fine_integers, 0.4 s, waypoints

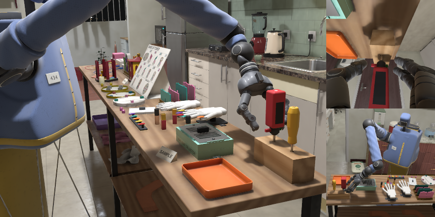R 960 -170 971, 35 -59 -73, 86 52 -1, 72, tips 0 -48 177, 15 47 178, -15 47 178. Base. Camera 950 -1260 1300, -27 93 -25, 96 27 -4
96047,-17046,97098,12018,21334,-4811,7204,0,-4790,17676,1517,4664,17811,-1517,4664,17811,0,0,0

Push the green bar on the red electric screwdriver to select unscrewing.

97033,-18807,96719,12016,21313,-4798,7134,0,-4759,17674,1517,4620,17805,-1517,4620,17805,-1,5,1
